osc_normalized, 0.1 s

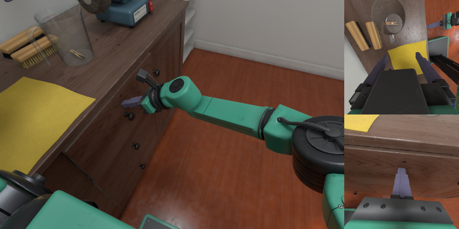R 423 316 147, 0 84 -54, 100 0 0, 0. L 364 504 461, 8 -1 -100, -16 -99 0, 80. Camera 122 30 581, 57 24 -79, 38 -92 0

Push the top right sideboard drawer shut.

[0.000, 0.030, 0.000, 0.000, 0.000, 0.000, 1.00, 0.000, 0.000, 0.000, 0.000, 0.000, 0.000, -0.99]
